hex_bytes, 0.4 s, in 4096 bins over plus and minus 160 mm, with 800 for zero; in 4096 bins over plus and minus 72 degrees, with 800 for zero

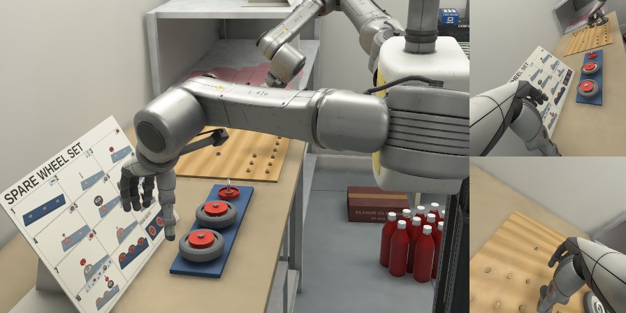R 45 611 1569, 5 100 -3, -88 6 46, 25, tips 15 22 122, 17 80 124, 7 47 80, -11 44 71. L -149 477 831, 0 100 1, 55 1 -83, 104, tips 9 10 133, 25 -112 135, 6 -113 135, -11 -113 131. Base. Camera 708, -1 41 91, 100 4 0

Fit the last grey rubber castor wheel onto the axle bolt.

3748E47F47CF80F8B7C0B8008008008008008008008008008008008008047FE7FE800800800000800800800800800800800800800800800800800800800
